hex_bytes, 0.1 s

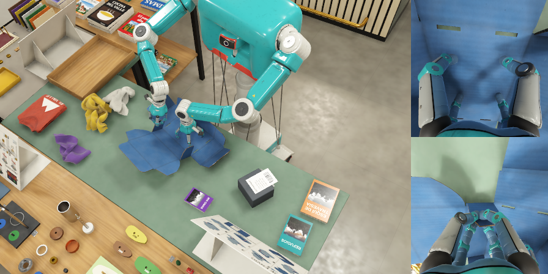R -355 1428 1079, -22 96 -17, 98 22 -1, 2, tips 0 -6 123, 6 0 123, 0 9 124, -8 0 123. L -201 1486 1029, 0 100 0, 2 0 -100, 94, tips 0 52 123, 56 0 123, 0 -55 123, -54 0 123. Base. Camera 1501, -7 82 57, 100 8 0

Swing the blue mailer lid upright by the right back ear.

81A80A7FE7FB800821FFF8008008008008008008008008008008008008008008008008008005EE8008107FE8188008008007DF7FE7EE800801800800800
